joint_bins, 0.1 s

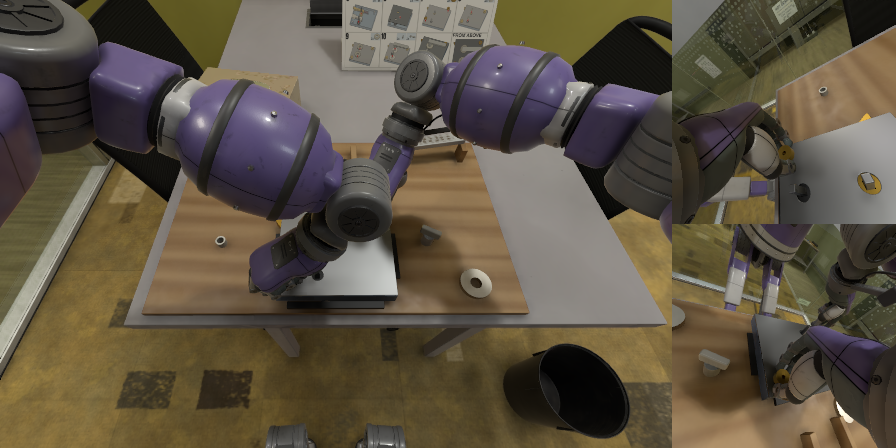R joints 104 27 -91 71 116 -85 -104, 477 -78 795, -1 0 -100, -81 59 0, 19, tips 15 30 124, 24 64 125, 6 64 125, -10 40 63. L joints 118 12 -117 110 94 -98 -155, 347 81 794, 0 0 -100, 28 -96 0, 21, tips 15 -28 125, 24 -63 126, 6 -65 126, -10 -43 56. Torso joints 380. Base. Head 0 58. Camera 171 0 1245, 53 0 -85, 0 -100 0

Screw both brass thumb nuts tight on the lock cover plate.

125 141 130 146 123 153 164 10 128 128 128 128 128 128 128 128 128 128 128 128 124 135 134 119 141 132 149 63 127 130 128 128 128 128 128 127 129 128 128 128 128 128 128 128 128 128
